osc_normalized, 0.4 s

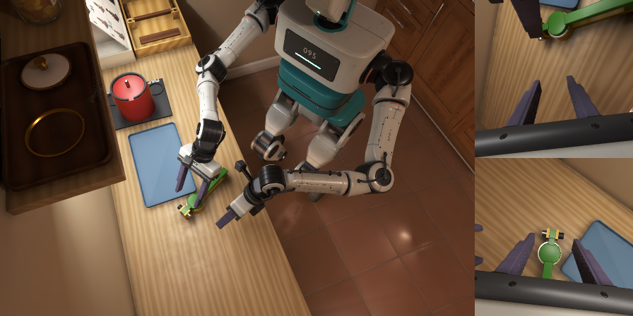R 680 -18 896, 50 3 -87, 7 -100 0, 71. L 651 122 892, 41 -26 -88, -91 -7 -40, 50. Base. Camera 857 370 1875, -34 -33 -88, -69 72 0

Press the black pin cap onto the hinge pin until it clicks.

done
